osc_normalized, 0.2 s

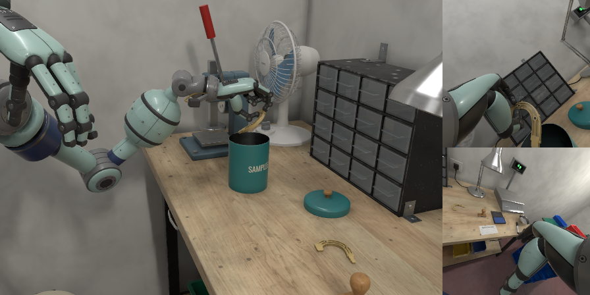R 379 68 345, 0 0 -100, 100 0 0, 96, tips 15 -12 123, 21 106 124, 4 106 125, -13 107 122. L 428 692 198, 53 37 -76, -66 -37 -65, 3, tips 18 -33 107, 18 -58 108, 7 -45 63, -10 -42 57. Camera 767 -264 496, -40 84 -36, 90 43 0

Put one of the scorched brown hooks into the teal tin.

[0.000, 0.000, 0.000, 0.000, 0.000, 0.000, -1.00, 0.000, 0.000, 0.000, 0.000, 0.000, 0.000, 0.000, 0.000, 0.000, 0.000, 0.000, 0.000, 0.000, 0.002, -0.019, 0.000, 0.000, 0.000, 1.00, 0.000, 0.000, 0.000, 0.000, 0.000, 0.000, 0.000, 0.000, 0.000, 0.000, 0.000, 0.000]
